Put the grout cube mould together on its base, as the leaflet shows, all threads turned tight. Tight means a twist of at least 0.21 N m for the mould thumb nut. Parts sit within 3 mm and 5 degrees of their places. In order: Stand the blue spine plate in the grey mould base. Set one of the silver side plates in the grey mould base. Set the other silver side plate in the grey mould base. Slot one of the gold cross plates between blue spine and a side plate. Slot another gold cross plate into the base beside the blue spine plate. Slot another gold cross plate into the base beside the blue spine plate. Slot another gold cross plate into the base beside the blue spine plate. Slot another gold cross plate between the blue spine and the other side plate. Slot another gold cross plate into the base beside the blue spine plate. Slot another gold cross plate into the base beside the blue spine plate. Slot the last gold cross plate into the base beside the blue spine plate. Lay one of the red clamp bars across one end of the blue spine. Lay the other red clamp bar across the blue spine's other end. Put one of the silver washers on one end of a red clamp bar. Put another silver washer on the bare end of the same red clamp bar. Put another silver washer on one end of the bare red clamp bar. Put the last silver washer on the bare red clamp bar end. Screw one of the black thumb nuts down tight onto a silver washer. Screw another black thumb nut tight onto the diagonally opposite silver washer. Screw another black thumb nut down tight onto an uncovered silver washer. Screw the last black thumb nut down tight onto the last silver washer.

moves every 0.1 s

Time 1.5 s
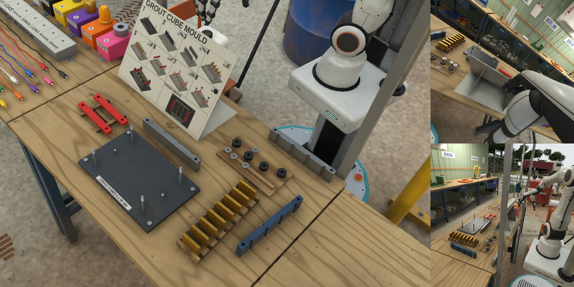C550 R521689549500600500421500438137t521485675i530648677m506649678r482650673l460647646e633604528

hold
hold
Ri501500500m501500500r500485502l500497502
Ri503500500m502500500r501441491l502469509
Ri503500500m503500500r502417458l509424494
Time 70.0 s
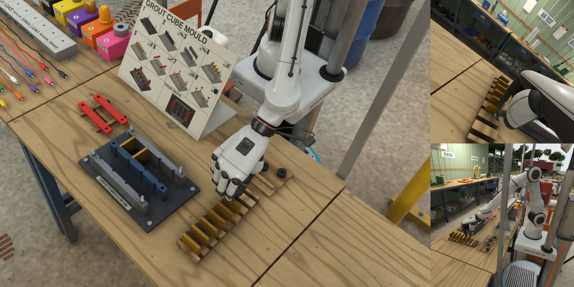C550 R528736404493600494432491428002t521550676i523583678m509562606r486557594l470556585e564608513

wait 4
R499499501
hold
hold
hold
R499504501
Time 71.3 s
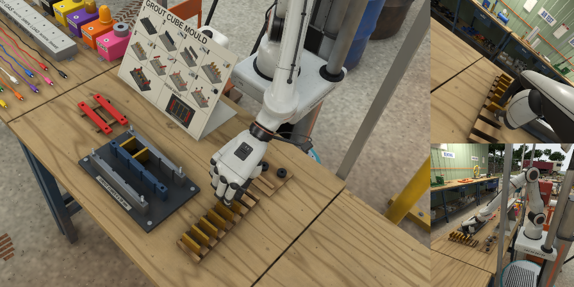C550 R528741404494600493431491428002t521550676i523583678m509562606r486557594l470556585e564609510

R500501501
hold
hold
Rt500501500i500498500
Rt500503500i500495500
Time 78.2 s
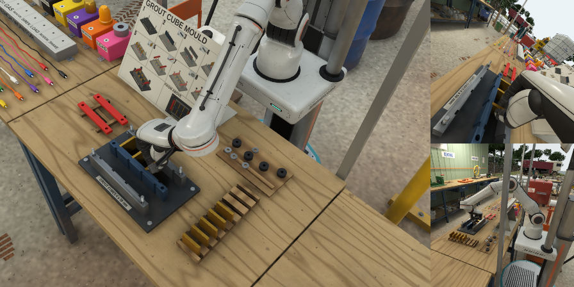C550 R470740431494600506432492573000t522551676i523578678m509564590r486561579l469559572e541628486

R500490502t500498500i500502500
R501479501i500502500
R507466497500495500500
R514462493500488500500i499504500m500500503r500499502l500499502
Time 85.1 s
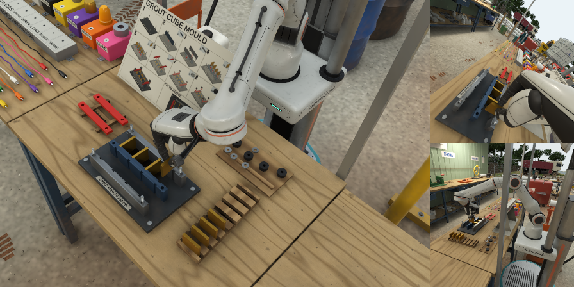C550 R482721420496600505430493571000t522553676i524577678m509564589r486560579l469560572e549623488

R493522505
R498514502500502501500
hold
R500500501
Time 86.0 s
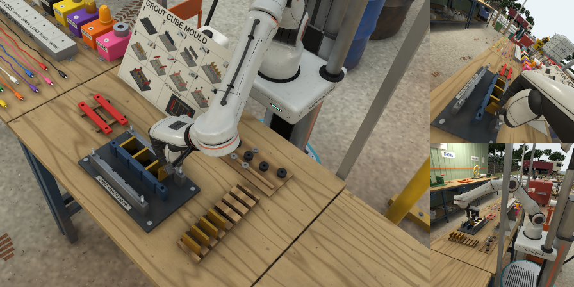C550 R481727421495600506433493574000t522553676i524577678m509564589r486560579l469560572e546627485

R501504502
R500503502
hold
hold
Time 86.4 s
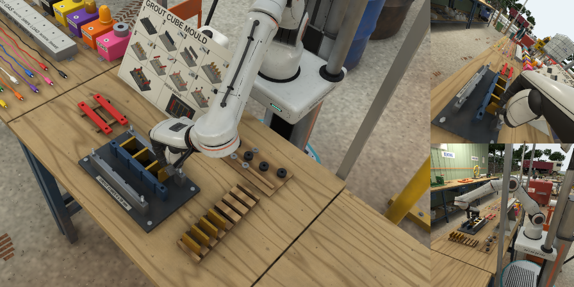C550 R481729421495600505432493573000t522553676i523577678m509564589r485561580l469560572e546627485

hold
R500506501
R500514501
R500520501
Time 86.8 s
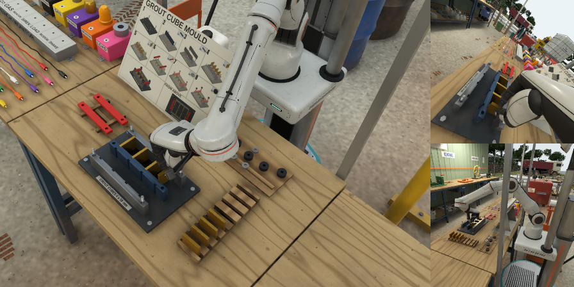C550 R481734421495600505432493573000t522553676i523577678m509564589r485561580l469560572e546628484

R500520501
R500516502
R501511502
R500504501
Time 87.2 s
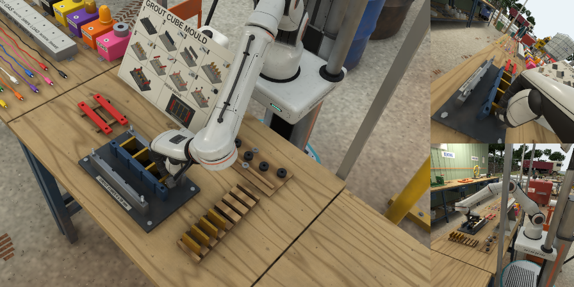C550 R481740421495600505432493573000t522553676i523577678m509564589r485561580l469560572e545630482

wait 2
R500501502t501509497i501491497
Rt501500500i500499500
Rt500499500i500501500
R500498501t500499500i500502500
R501490501500499500500t500498500
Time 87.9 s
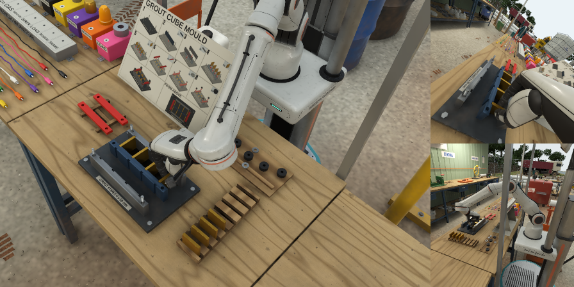C550 R481740421495600505432493573000t521551676i523579678m509564589r485561580l469560572e545630482

R503481499500496500500t500498500i499503500
R510480493500488500500t500497500
R517486487500478500500t500499500i499504500m500498504r500498503l501498503
R521493484500473501500m500499506r501496505l500498504
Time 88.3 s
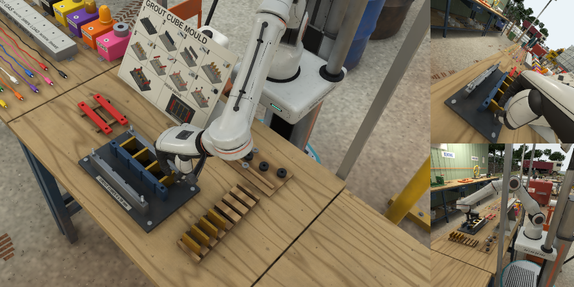C550 R486733416494600504416493555002t521549676i522582678m509562592r485559582l469558574e549625486

R523497482500471501500t500501500m500496508r500498508l501497508
R523499482500470501500i500501500m499500509r500499506l500499505
R523499482500469501500m499500507l500500504
R522499483499469500500m500502505r500500503l501500502
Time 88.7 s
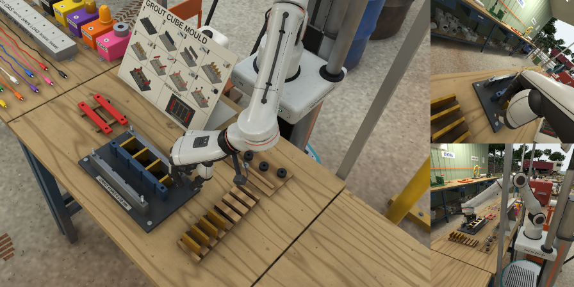C550 R497733408492600502401491511002t521549676i523583678m509561602r486557589l469557581e556618493

R523498482499469500500m500500503r500500503l501500502
R522498483499470500500m500500503r500500503l501500502
R522499482499470500500r500500503l500500502
R522499482499469500500
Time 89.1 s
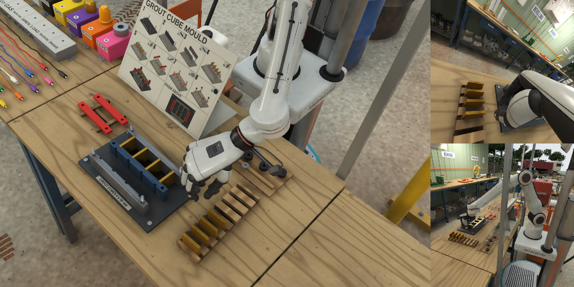C550 R507733400491600499407491466002t521549676i523583678m509561605r486557593l469556584e560614500

R522498482498469500500l501499501
R520498484498472500500l501499501
R518500486499475500500
R512504491499483499500
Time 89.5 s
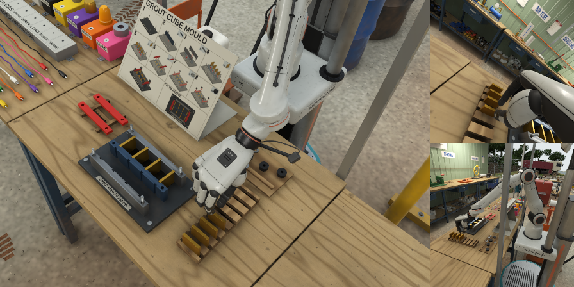C550 R516733393492600495428491432002t521549676i523583678m509561605r486557593l470555585e560612504

R505509496498491499500
R501507499
R500502501499499499500
hold
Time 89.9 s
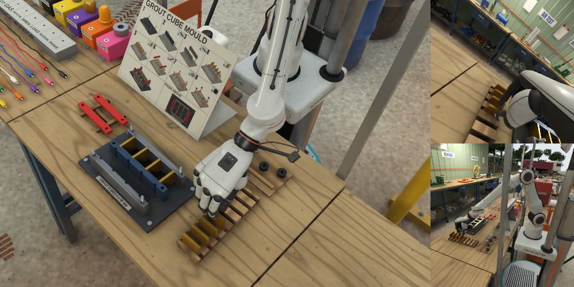C550 R517736392493600493432491428002t521549676i523583678m509561605r486557593l470555585e560612503

hold
R499504501500501500500
R499509500500501499500
R499511500
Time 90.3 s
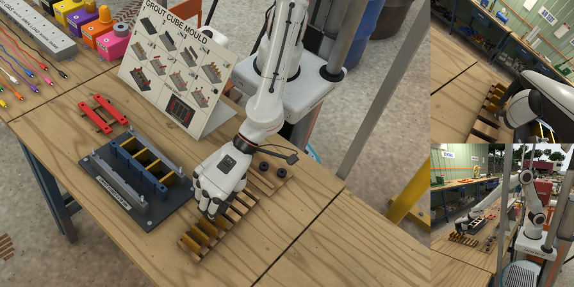C550 R517739392494600494431491428002t521549676i523583678m509561605r486557593l470555585e559613502

R499510501
hold
hold
R500499502
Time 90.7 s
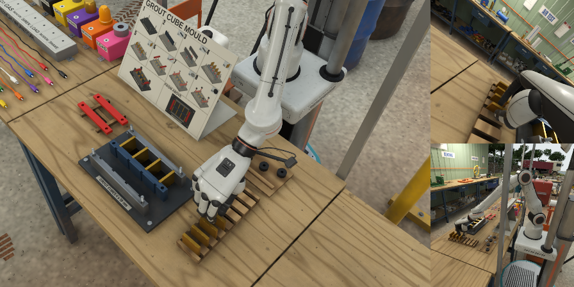C550 R517741392494600494431491428002t521549676i523583678m509561605r486557593l470555585e559614500

hold
R500499501
Rt500502500i500497500
Rt500505500i500495500
Ri501494500
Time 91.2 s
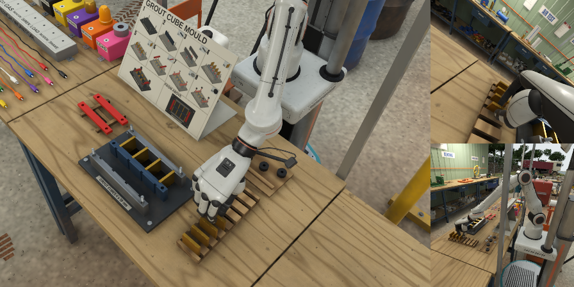C550 R517741392494600494431491428000t521551677i523581679m509561605r486557593l470555585e559614500

Rt500504500i501494500
Rt500502499i501496498
Rt501510497i502489496m500500497r500500497l500500497
Rt502517494i503484493m500499495r500500496l501500496
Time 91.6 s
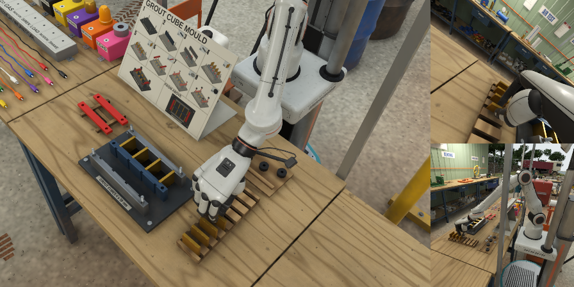C550 R517741392494600494431491428000t521553677i523578678m509561605r486557593l470556584e559614500

Rt502519493i503482493r500500496l501501496
R500497502m500500495r500500496l501501496
R500489502t502518494m500500495r500500496
R500478502r500501496l501501497
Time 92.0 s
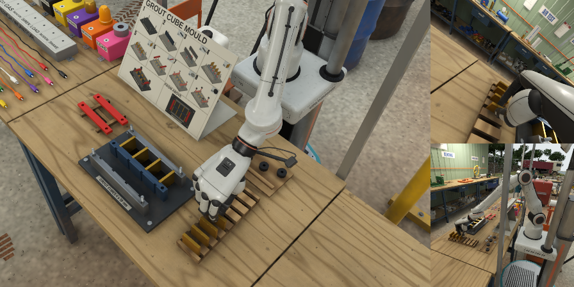C550 R517740392494600494431491428000t522554676i524577678m509561598r486557587l470557579e559613501

R497463503500503500500m500500496r500501496l500501497
R490454507500506500500m500500496r500501496l500501497
R475465517500515500500
R460483528501525500500m500501496r499501497l500501497
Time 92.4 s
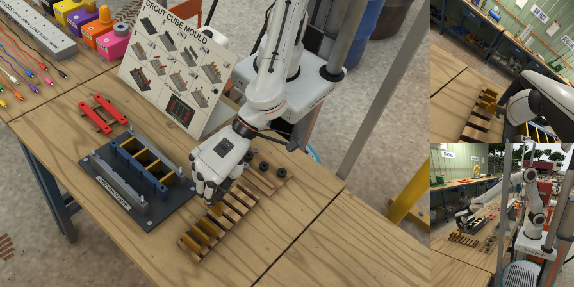C550 R511724395493600494423491437000t522554676i524577678m509561593r486558583l470558575e560609509

R452495532501530499500
R450497532500531500500m500502498r500502498l500501498
R450499533501531500500m500502498
R450499533501531500500
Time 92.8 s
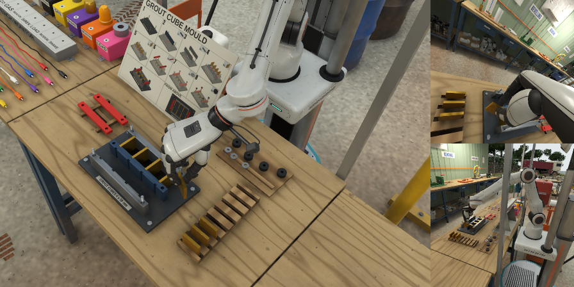C550 R489723408493600497403492477000t522554676i524577678m509563590r486560580l469559572e556611507

R450500532501530501500r499502499
R449499532501531501500
R450499533501531501500
R450500533501531501500
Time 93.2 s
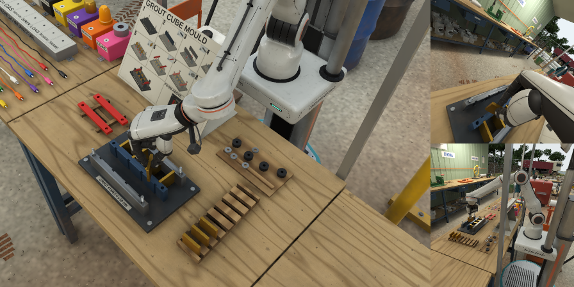C550 R467723421493600501403493522000t522554676i524577678m509564589r485561579l469559572e548616500

R450500533501531500500
R450499533501530500500
R454499531501528501500
R459501527501525501500
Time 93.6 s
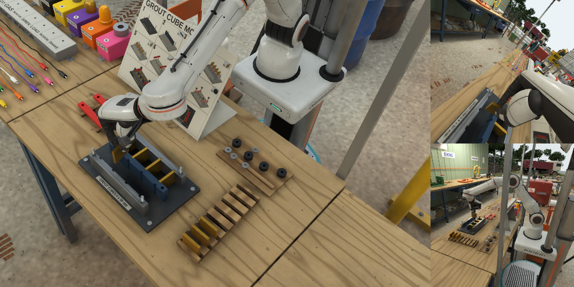C550 R446723433495600504422494562000t522554676i524577678m509564589r485561579l469559572e535625493

R472506519501517501500
R486510510501509501500
R495506504
hold
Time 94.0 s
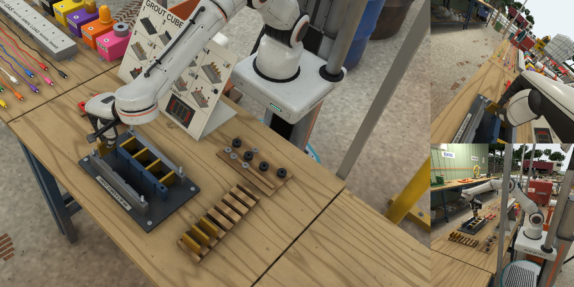C550 R438726438496600505433493574000t522554676i524577678m509564589r485561579l469559572e528632490

R500499502
hold
hold
R501500500500502500500t503518494
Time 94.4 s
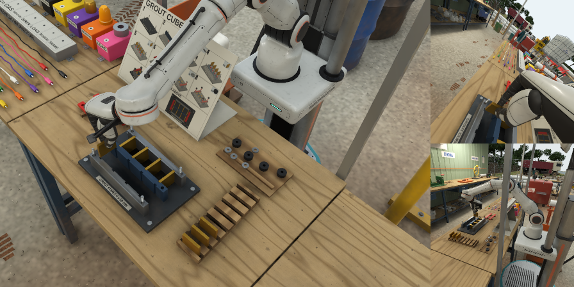C550 R438726438495600506433493574000t522554676i524577678m509564589r485561579l469559572e528632490

R502501500500504500500
R501503501
R500504501
R500505501
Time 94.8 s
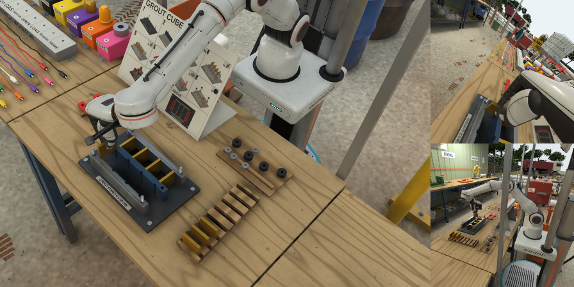C550 R438728438495600506436492576000t522554676i524577678m509564589r485561579l469559572e527633489

R501503501
hold
hold
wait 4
R501499501
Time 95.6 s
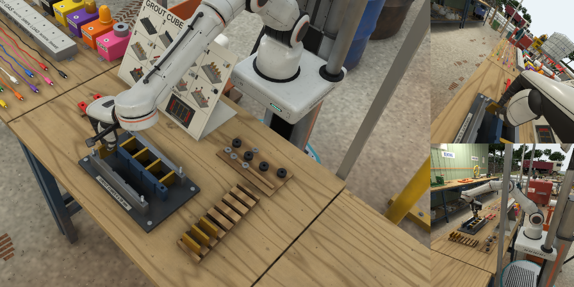C550 R438729438495600506436492576000t522554676i524577678m509564589r485561579l469559572e527633489

hold
hold
hold
R501506501
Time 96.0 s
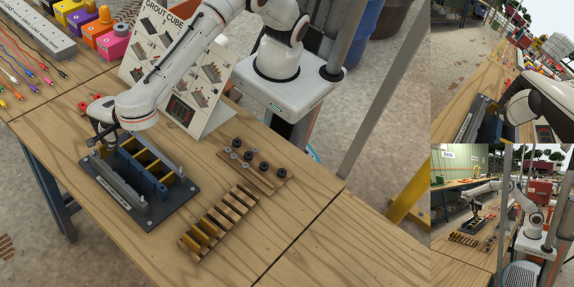C550 R438729438495600506436492576000t522554676i524577678m509564589r485561579l469559572e527633489

R500514501
R500520501t504518494i502483494
R501520501
R501516501
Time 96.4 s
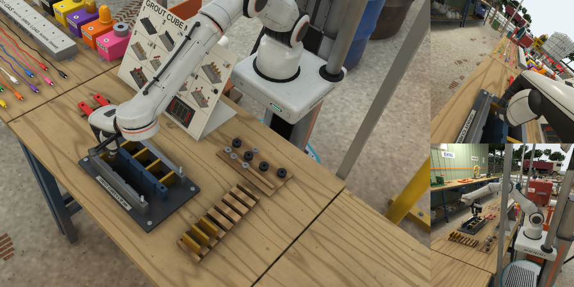C550 R438738438495600506436492576000t522554676i523578678m509564589r485561580l469559572e526636487

R501511501
R501505501
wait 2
R501501501t502509497i501491497
Rt500499500i500499500
Ri500501500
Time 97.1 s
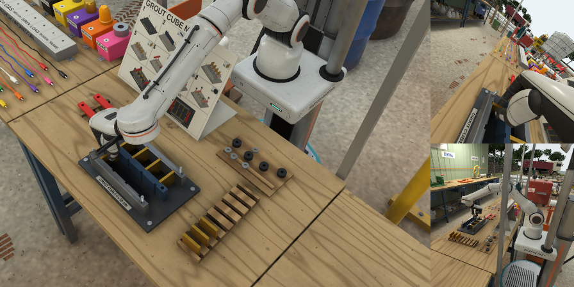C550 R438740438495600506436492576000t522553676i523578678m509564589r485561579l469559572e525637486

R501499501t500499500i500502500
R501491501t500498500i500502500
R502480499500499500500t500497500i499502500
R512472492500492500500i499503500
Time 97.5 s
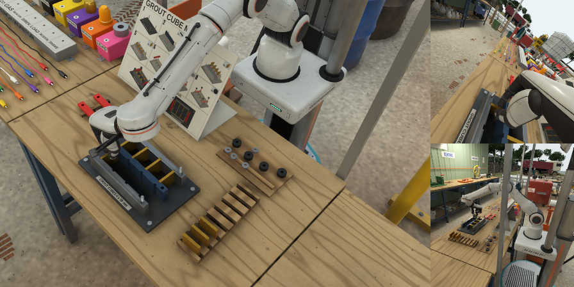C550 R439737438495600506436492576000t521551676i523581679m509564589r485561579l469559572e526635487

R524472483500485500500t500499500m500500503r500499502l500499502
R535482475500478501500m500498509r500500505l501496504
R541493470500473501500m500499506r500498505l501497507
R543499468500471500500m500499509r501495506l501499504
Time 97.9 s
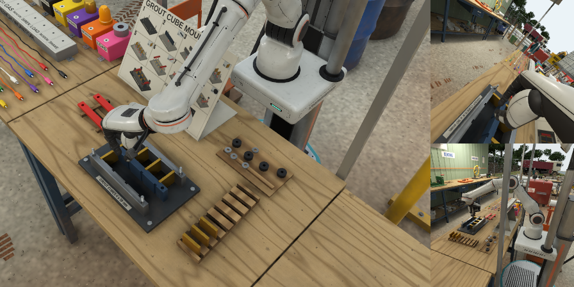C550 R453729428493600504415492552002t521550676i522583679m509562596r486560584l469556577e538625492

R543499468500471500500m499501505r500496506l501500503
R543499469500471500500m499502505r500498505l501500502
R544499468499470500500m500500503l500500502
R543499468499470500500m500500502r500500503l500500502
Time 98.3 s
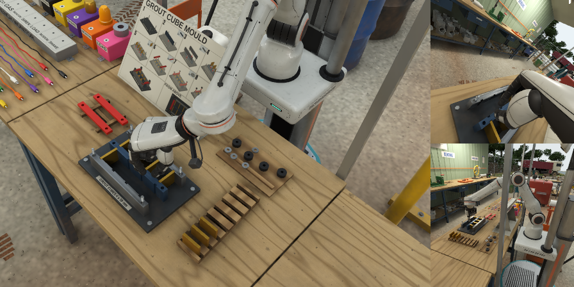C550 R472729414491600502401491510003t521550676i522583679m509564602r486556590l469556580e549618497

R544499468499470500500m500499502l500500502
R544499468499471499500m500499502r500501502l501500502
R543499468499471499500r500501502l501500503
R543499468499470499500m500499501
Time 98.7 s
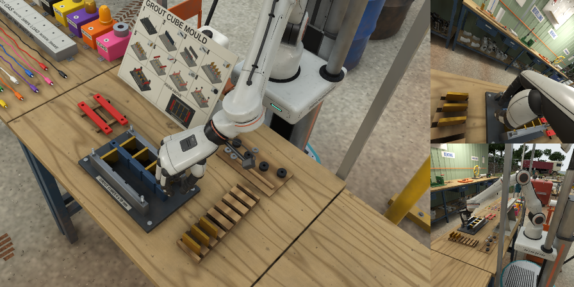C550 R492729400491600498407491465002t521550676i522583679m509562605r486557593l470556583e555614501

R542500469499470499500m500500501
R537503472498473499500
R531508476498478499500t500499500
R519514486499487499500
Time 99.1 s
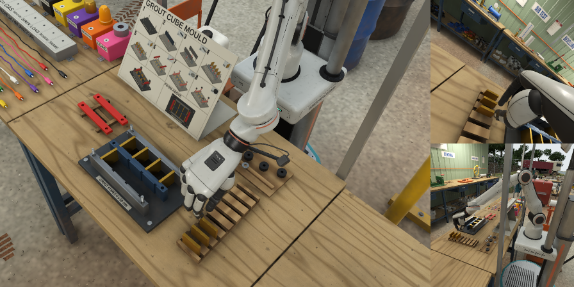C550 R509731387492600495428491431002t521550676i522583679m509562605r486557594l470556584e558614501

R507516494499494499500
R501510500
hold
R499498501
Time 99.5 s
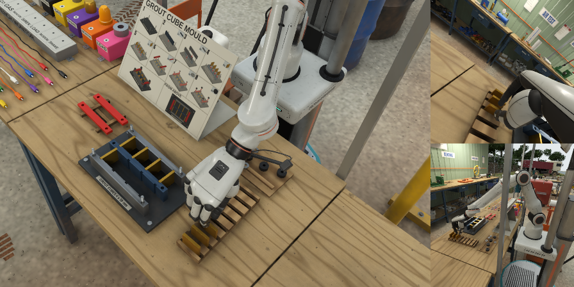C550 R512736386493600494432491428003t521549676i522583679m509562606r486557594l470556585e557615498

hold
hold
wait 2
R499498502
hold
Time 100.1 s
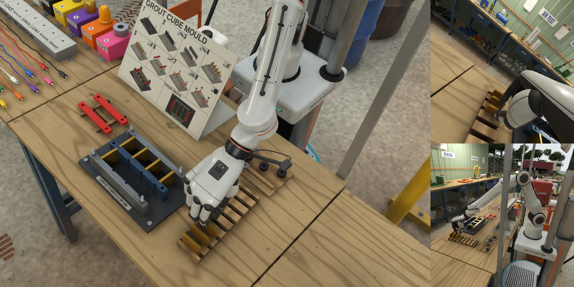C550 R511736386493600494431491428003t521549676i522583679m509562606r486557594l470556585e557615498

hold
hold
R500504500
R500510500
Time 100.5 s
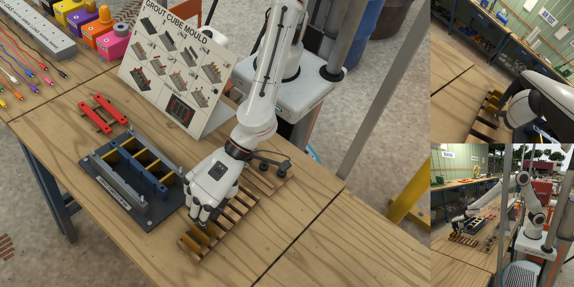C550 R511738385493600494431491428003t521549676i522583679m509562606r486557594l470556585e557615498

R500512501500500499500
R500510501
R500505501
hold
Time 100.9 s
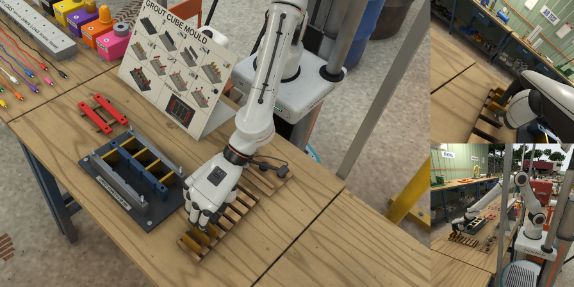C550 R511741385494600494431492428003t521549676i522583679m509562606r486557594l470556585e556617495

R500499502
hold
Rt500502500i501496499
Rt500504500i501493499
Rt500504500i501494500
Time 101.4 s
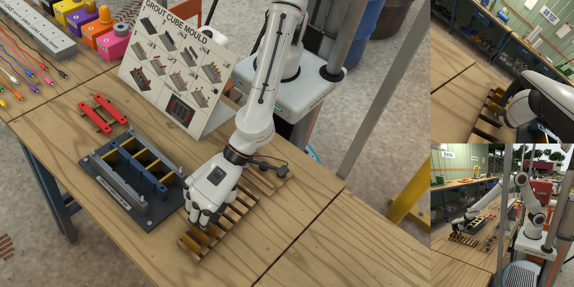C550 R511742385494600494431492428000t521551676i523579678m509562606r486557594l470556585e556617495

Rt500504500i500496500
Rt500503499i500497499
Rt501509497i502491496m500500496r500500496l500500497
Rt502516494i503484493m500499495l501500496
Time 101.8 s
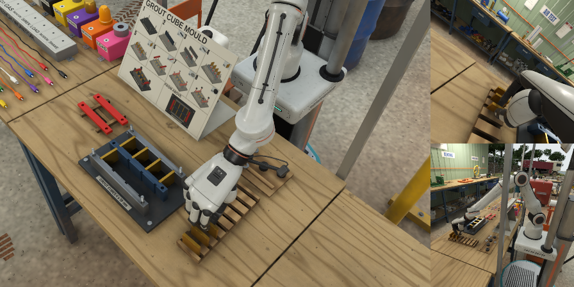C550 R511742385494600494431492428000t521553676i523577678m509562603r486557592l470556583e556617495

Rt502517494i503483493r500500496l501501496
R500497501m500500495r500500496l501501496
R500489501i503483494m500500495r500500496
R500477502499501500500m500500496r500501496l500501497
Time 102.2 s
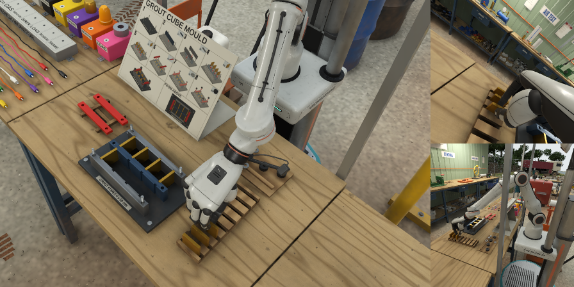C550 R511739385494600494431491428000t522554676i524577678m509562597r486557587l470557578e556616496

R497462504499503500500m500500496r500501496l500501497
R493454507500506500500m500500496r500501496l500501497
R480465516501515500500
R468483525501525500500t502517494m500501496r499501497l500501497
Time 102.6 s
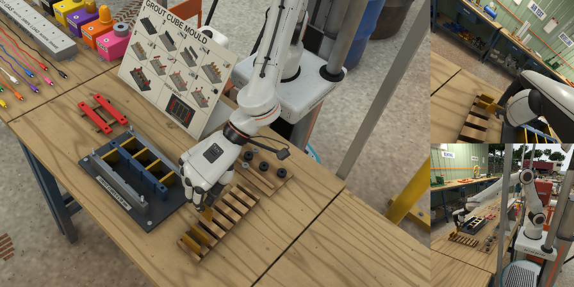C550 R505724390493600495420491441000t522553676i524577678m509562593r486558583l470558575e558612504

R462495528500529499500
R460497530500531500500
R460499531501531500500m500501498r500502498l500501499
R460499530501531500500
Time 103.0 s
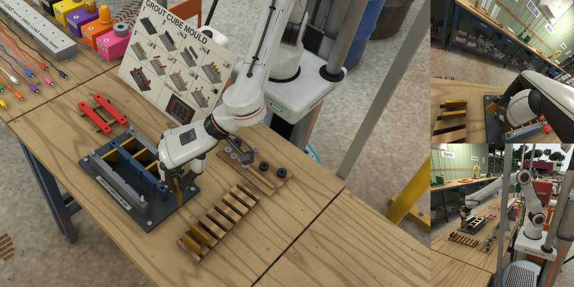C550 R487723402493600497402492483000t522554676i524577678m509564589r486560580l469560572e555613501

R460499529502530500500
R461500529502530500500
R461500530501530501500
R460499530501531501500
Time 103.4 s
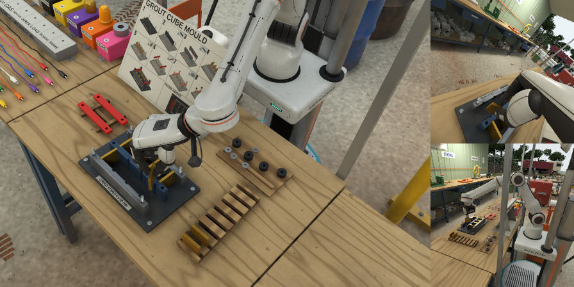C550 R470723413493600501404493527000t522554676i524577678m509564589r486560579l469560572e548618495

R460499530501531500500
R460500530501531500500
R462500529501529500500
R468501525501524500500
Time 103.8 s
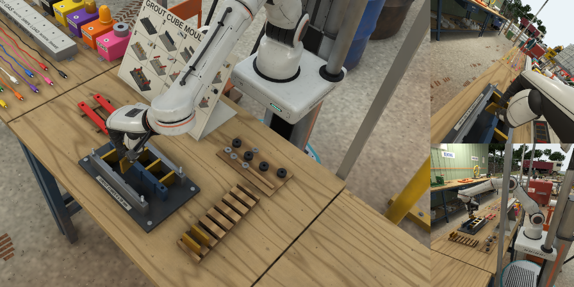C550 R453723425495600504425494566000t522554676i524577678m509564589r486560579l469560572e538627489

R478505517501517500500
R488510510501509501500
R496507504
hold
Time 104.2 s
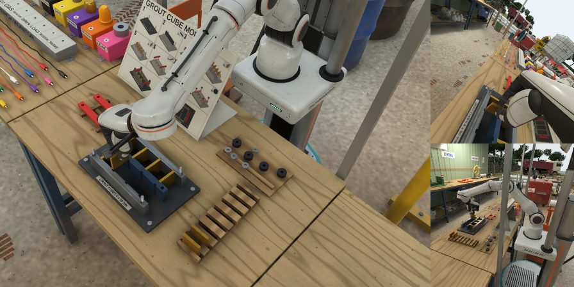C550 R448726428495600505433493574000t522554676i524577678m509564589r486560579l469560572e532633486

hold
hold
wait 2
R501499502
R501500502
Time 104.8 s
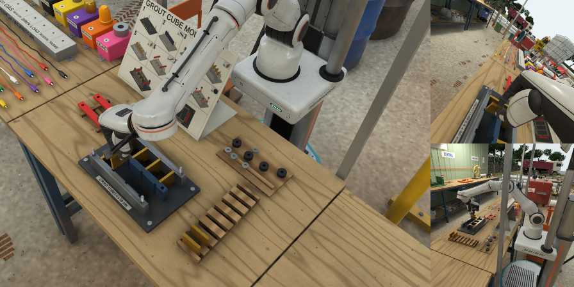C550 R448726428495600506433493574000t522554676i524577678m509564589r486560579l469560572e532633486

hold
hold
hold
R500499500500501500500t503516495i502483493r499501500
R500499500500502500500
